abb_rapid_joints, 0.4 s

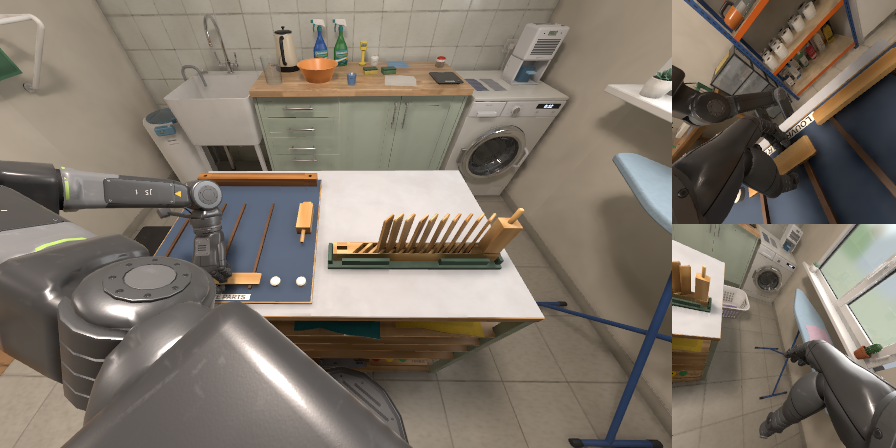R joints 3 81 46 119 89 -103 23, 316 -438 1194, 0 0 -100, 100 0 0, 96, tips 15 -12 123, 21 106 124, 4 106 125, -13 107 122, -28 104 102. L joints 56 108 -91 115 -67 81 30, 112 463 877, 7 -8 -99, 82 58 1, 39, tips 15 -19 125, 24 -73 125, 7 -74 125, -10 -40 66, -22 -39 60. Torso joints 323. Base. Head 36 48. Camera 62 47 1412, 53 39 -75, 59 -81 -1
T_ROB_R: MoveAbsJ [3.3,80.6,46.3,119.0,88.5,-103.3,22.6], vmax, fine, tool0;
T_ROB_R: g_MoveTo 96.0;
T_ROB_R: Set_thumb [15.0,-12.1,123.1];
T_ROB_R: Set_index [21.1,105.7,124.2];
T_ROB_R: Set_middle [4.0,106.3,125.3];
T_ROB_R: Set_ring [-12.5,106.7,121.6];
T_ROB_R: Set_little [-28.1,104.4,102.2];
T_ROB_L: MoveAbsJ [56.1,108.0,-90.7,114.8,-66.9,80.8,30.3], vmax, fine, tool0;
T_ROB_L: g_MoveTo 39.2;
T_ROB_L: Set_thumb [15.5,-19.3,124.7];
T_ROB_L: Set_index [24.0,-73.4,125.5];
T_ROB_L: Set_middle [6.5,-73.5,125.5];
T_ROB_L: Set_ring [-10.1,-40.0,65.8];
T_ROB_L: Set_little [-21.5,-39.3,59.5];
Set_torso [323.4];
Set_base [0.0,0.0,0.0];
Set_head [35.9,47.9];

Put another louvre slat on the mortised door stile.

T_ROB_R: Set_thumb [14.9,-12.0,123.1];
T_ROB_L: MoveAbsJ [56.0,107.8,-90.7,114.6,-66.9,80.7,30.4], vmax, fine, tool0;
T_ROB_L: g_MoveTo 27.7;
T_ROB_L: Set_thumb [15.5,-25.3,124.8];
T_ROB_L: Set_index [24.0,-68.4,125.5];
T_ROB_L: Set_middle [6.5,-67.6,125.5];
T_ROB_L: Set_ring [-10.2,-40.0,65.6];
T_ROB_L: Set_little [-21.2,-39.3,58.7];
Set_base [0.1,0.0,0.0];
Set_head [36.0,47.9];
